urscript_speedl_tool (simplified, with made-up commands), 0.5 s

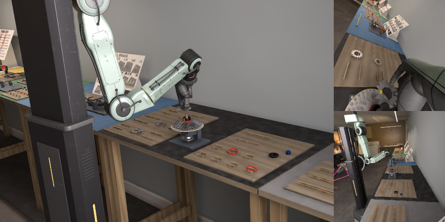R 30 541 1810, 0 100 1, -17 -1 98, 36, tips 20 19 138, 20 94 139, 8 54 75, -13 51 67. Base. Camera 691, -2 29 96, 100 8 0

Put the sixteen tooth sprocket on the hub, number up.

speedl(in_tool([-0.008, -0.069, 0.037, 0.00, -0.01, -0.20]), a=5)
rq_move(208)
set_thumb([0.000, 0.000, 0.000])
set_index([0.000, 0.000, 0.000])
set_middle([0.000, 0.000, 0.000])
set_ring([0.000, 0.000, 0.000])
set_base([0.000, 0.000, 0.000])
